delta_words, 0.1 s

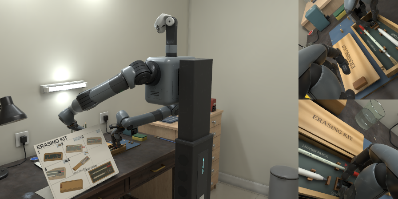R -204 653 1821, 15 99 -7, -55 14 82, 5, tips 17 31 123, 25 62 125, 6 44 75, -13 40 66. L -417 620 1767, 0 100 -1, -62 -1 -79, 16, tips 17 -24 108, 26 -69 109, 6 -43 75, -13 -40 67. Base. Camera 696, 0 19 98, 100 0 0

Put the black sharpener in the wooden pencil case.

R up 8t500500500i500499500m500500500r500501499 L close 1t500500501i500501500m500500500r500500500 B500500500
